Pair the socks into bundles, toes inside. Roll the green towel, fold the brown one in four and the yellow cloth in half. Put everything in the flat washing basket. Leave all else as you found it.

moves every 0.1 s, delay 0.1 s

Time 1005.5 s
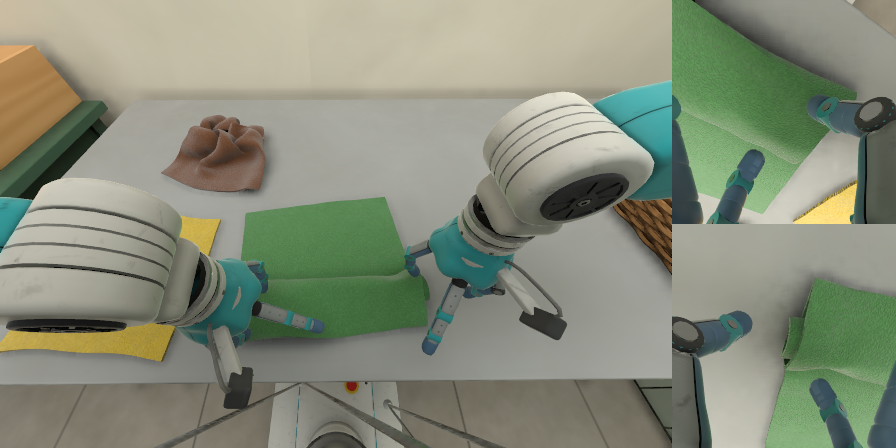C555 R535581285499600500411499545059t500464623i596500609m500536623r405500609e605506280 L471583275510598514476516404046t500530623i594500610m500470623r408500612e394525259 E500554

R486499502500516502500 L500499507497501501500t500503500m500496500
R486500502500516502500 L500499508497501501500t500503500
R486501502500516501500m500501500 L500498509498501501500t500503500m500496500
R486500502501515502500e490507499 L500498510498501501500t500503500
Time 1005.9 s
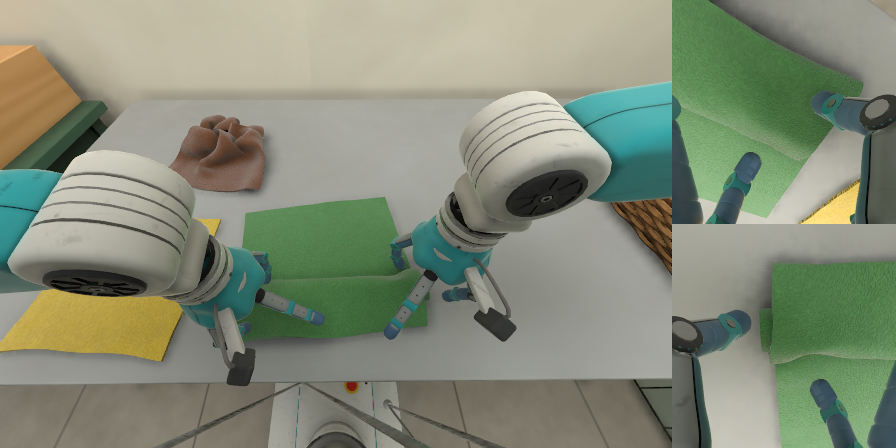C555 R528582286496600500426497567061t500463623i596500609m500537623r405500609e600511278 L471583278509599510474511404055t500534623i594500610m500466623r408500612e396524262 E500554

R488500502501515502500 L500499510497502501500t500503500m500496500
R490501502500516502500 L501500509497502501500t500503500
R492501501500516502500t500499500 L501499507498501501500t500503500m500497500
R494501501500515501500 L500499505498501501500t500503500m500497500
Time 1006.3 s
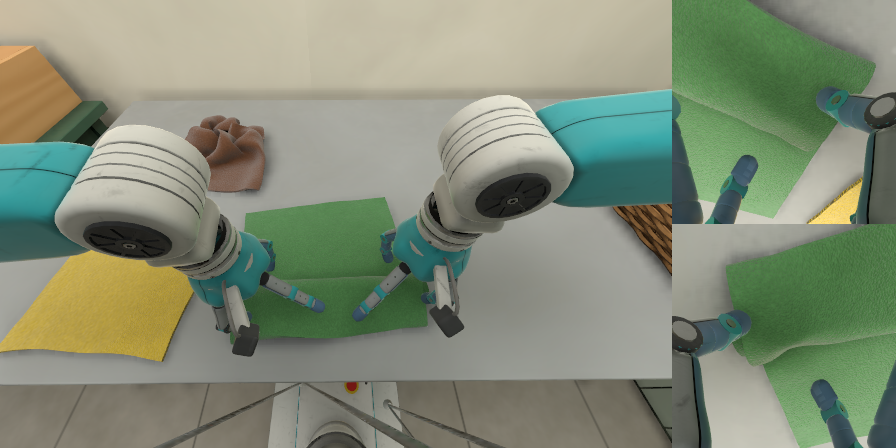C555 R524583287494600501444495583062t500463623i596500609m500538623r405500609e598515277 L472583282507600505472507404062t500538623i595500610m500463623r408500612e397523265 E500554

R496501501500514501500 L500499503498502501500
R498502500501509501500 L500501502
R499504499502503501500 L500503500
R500507499502500501500 L500506499501500500500
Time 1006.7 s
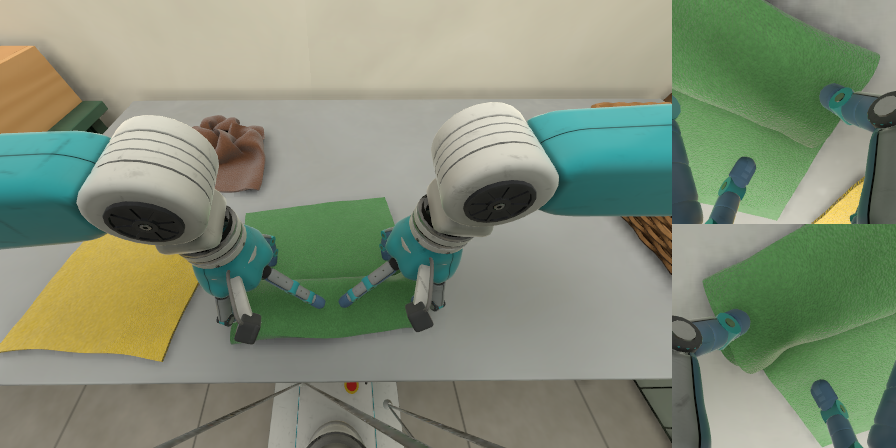C555 R523584287493600503456494589062t500462623i596500609m500538623r405500609e597517275 L472584283506600503470505405065t500539623i595500610m500461623r408500612e398522266 E500554

R500509499501500501500 L499509499502500500500
R500511499502500501500 L499512499502500499500
R500513499 L500513499502500499500
R500514499502500501500 L500514499502500500500
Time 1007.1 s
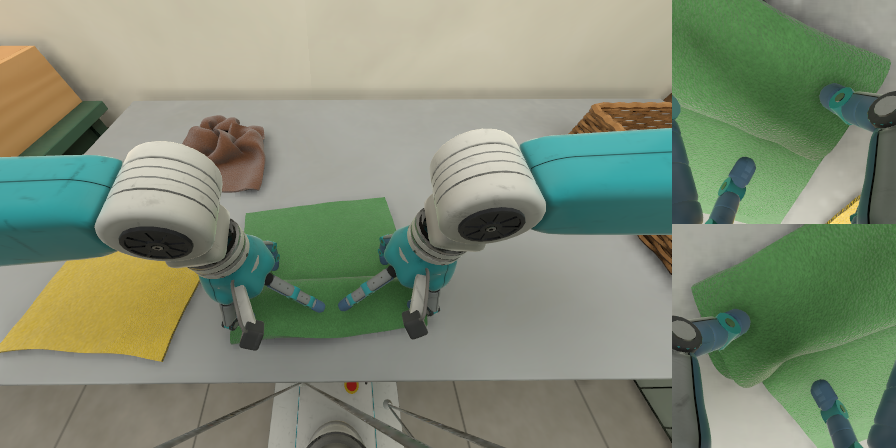C555 R522589287491599505456491589062t500462623i596500609m500538623r405500609e597519273 L471589283507600506470508405066t500539623i595500610m500461623r408500612e398523265 E500554

R500513499t500501500m500499500r499500499 L500514499502500500500i502500498m500501500r496500496
R501508499t500504499i499500501m500494499r499500500 L500509499t500496499i501500499m500506499r496500497
R501503499501500500500t500503500i501500500m500496500 Lt500497500m500504500r496500496
R500500499t500504500i499500500m500494499 L500501499501500500500t500496500m500507499r497500497
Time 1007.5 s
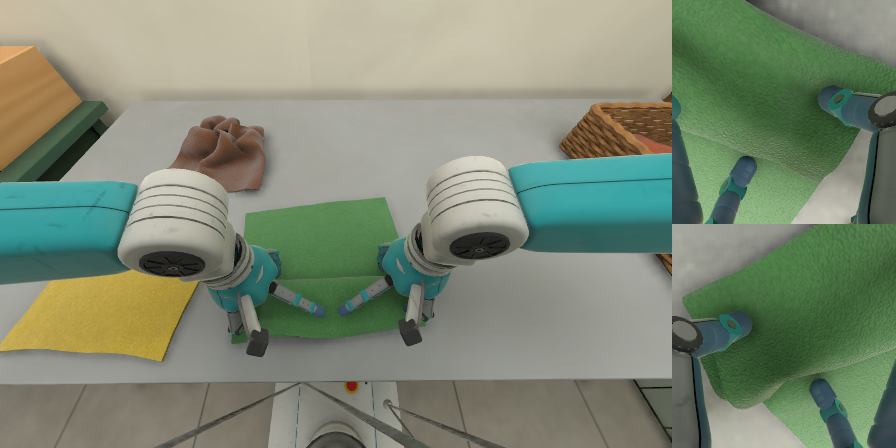C555 R522593287491599507456490589057t500464623i596500609m500535623r404500608e596521271 L471593283507599507470509405061t500537622i594500610m500463623r407500611e399525263 E500554

Rt500510498i497500502m500487496r504500503 Lt500487497i499500500m500518495r501500500
R500500500501500499500t500502500i500500499m500499500r501500500 Lt500477492i498500502m500531487r505500504
Rt500506499i502500499m500491498r501500500 L500501500501499501500t500474490i496500503m500533483
Rt500512496i501500499m500483494r504500503 L500500499t500483494i496500503m500521490r505500504
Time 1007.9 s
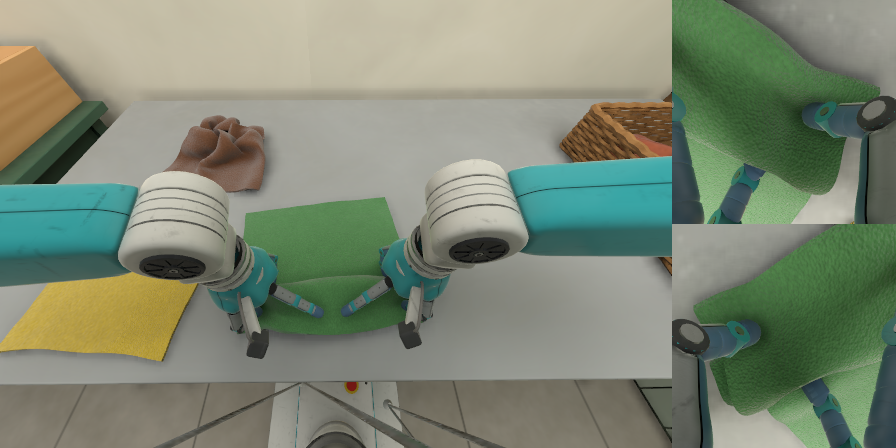C555 R522594287492599508456489589044t500470622i592500612m500528622r406500610e596522271 L471593283507599508470510405022t500520618i591500613m500485616r408500612e399525263 E500554

R500499499501500500500t500520492i498500502m500472487r503500503 L500500498502500500500t500493500i495500503m500506500r505500504
R500500499t500520492i495500504m500473486r505500504 Lt500499502i494500504m500499504r506500504
R500500498501500499500t500513495i495500504m500483491r505500504 L500499499501500501500t500500502i494500504m500498504r506500504
Rt500509497i495500504m500489496r506500504 Lt500498502i494500503m500499504r506500504
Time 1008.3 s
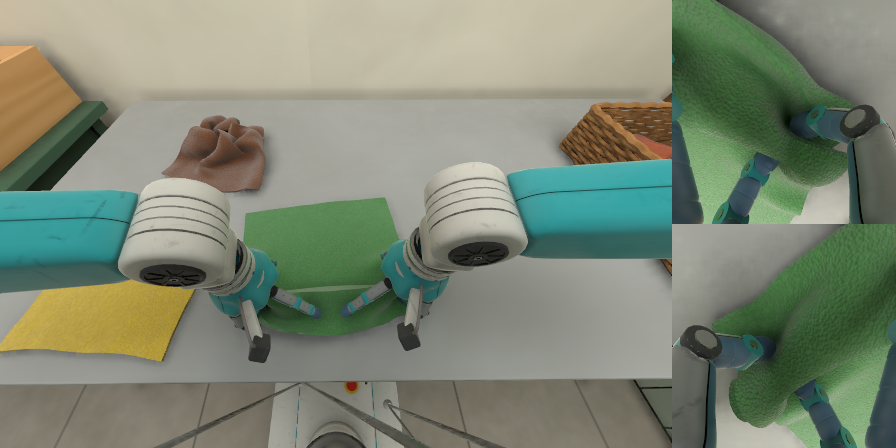C555 R522594287492599509456489589013t500484618i590500614m500510615r410500613e596522271 L472594283506599510470511405011t500515619i586500617m500491616r414500616e399526262 E500554

R500499499501500500500t500507498i495500503m500491497r506500504 Lt500497501i495500503m500499503r505500503
R500499499502500500500m500491497r506500504 L499500499501500500500t500515502i511500491m500512504r489500492
Rt500508497i497500502m500491497r506500503 L499501499t500512500i510500493m500523499r490500493
Rt500508498i495500503m500492498r506500503 L499502498501500501500t500508501i510500493m500516499r490500493
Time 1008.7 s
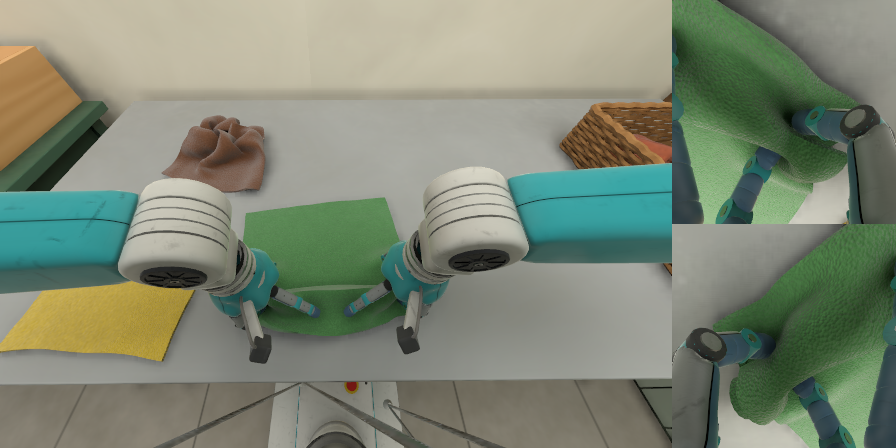C555 R522594286492599511456487589014t500483620i585500617m500511618r417500618e596522270 L472593283506599511470512405014t500521621i587500616m500494622r413500616e399526262 E500554

R501500499501500500500t500509497m500490497r506500503 L499502497501500501500t500496502i505500496m500496501r494500495
Rt500512494i497500502m500485492 L498503497501500501500t500490502i504500496m500483501r495500496
R500501499502500499500t500515492i498500501m500481489 L498503497501499501500t500499501i503500497m500492502
R500501499t500518490m500477485r502500501 L499503499502499501500t500501499i502500498m500505500r499500499
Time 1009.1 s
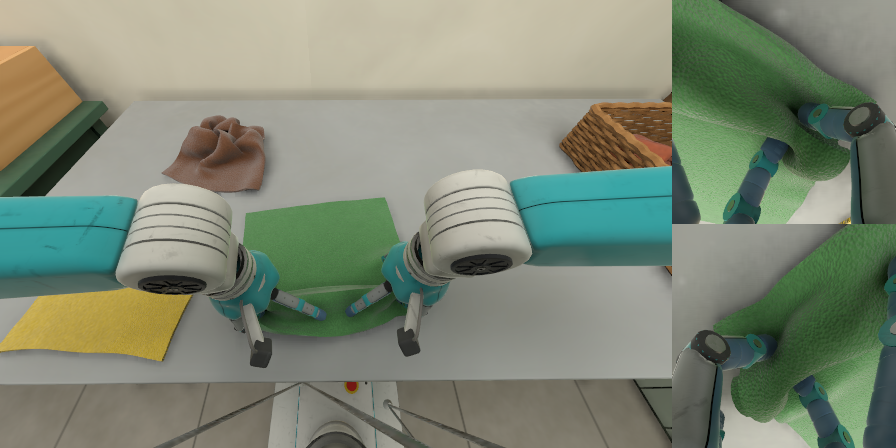C554 R522594286493599513456485588012t500485621i582500619m500511619r423500621e596522270 L472593282505599513471514405014t500520623i595500609m500492622r404500609e400527262 E500554

R501501499501500500500t500518489m500476484 L499502500502500500500t500499498i500500501m500514497r502500502
Ri497500501 Li497500502m500512496r505500504
Rm500477485 Lt500498500i495500504m500509497r505500504
Rt500516490i496500502m500478485 L499503498500500501500t500499500i495500504m500506498r505500504
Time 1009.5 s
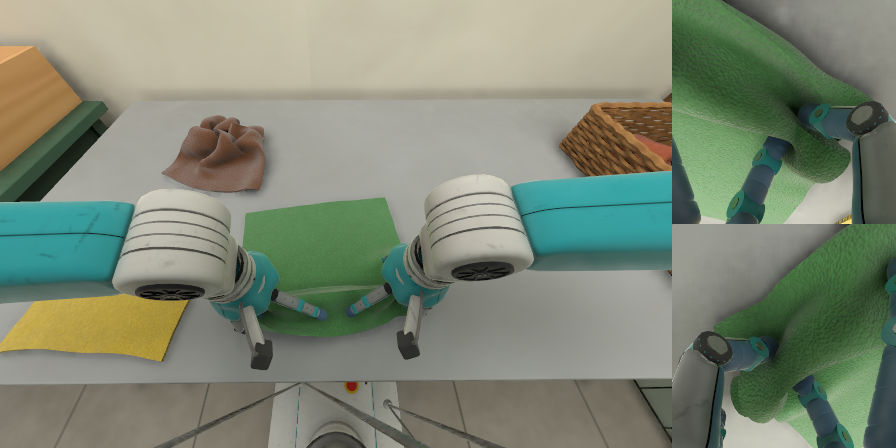C555 R522594286492599514456484588011t500486621i581500619m500510619r424500622e596523270 L472593283505599515470516406011t500522622i593500611m500498624r408500612e399527261 E500554

Rt500519488i495500503m500475482 Lt500494498m500513494r504500503
Ri495500503m500474481 Lt500487494i496500503m500522487r505500503
Rt500519487i496500502 Lt500484492i494500504m500526482r506500504
Ri497500501 Lr506500504
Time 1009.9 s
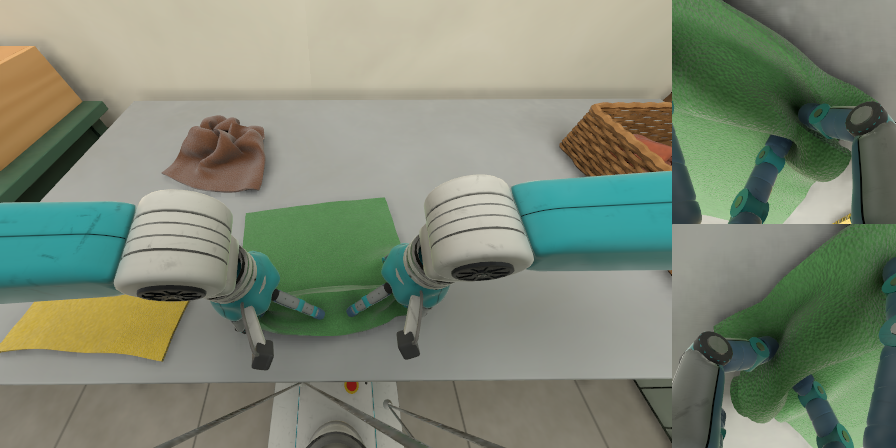C555 R522594286492599514456484588010t500486621i580500620m500510619r424500622e596523270 L472593283505599516470516406007t500522622i588500615m500501623r413500616e400527261 E500554

Li494500504r506500503
Rt500519487i497500502 Li494500503r506500503
Ri496500502 Lt500484493i494500503m500524482r506500503
Lt500484492i494500503m500525481r505500503
